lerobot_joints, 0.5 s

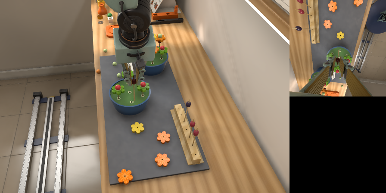R joints -24 30 120 37 27 -98, 620 359 1013, 2 30 -95, -100 2 -1, 17. Torso joints 153. Camera 534 -356 1648, 12 69 -71, 99 -17 1
{"j1.pos": -23.7, "j2.pos": 30.2, "j3.pos": 120.0, "j4.pos": 37.2, "j5.pos": 26.5, "j6.pos": -98.2, "grip.pos": 10, "t1.pos": 153.4}

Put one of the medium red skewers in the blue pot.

{"j1.pos": -24.5, "j2.pos": 30.4, "j3.pos": 120.3, "j4.pos": 38.0, "j5.pos": 26.9, "j6.pos": -99.4, "grip.pos": 9, "t1.pos": 153.4}
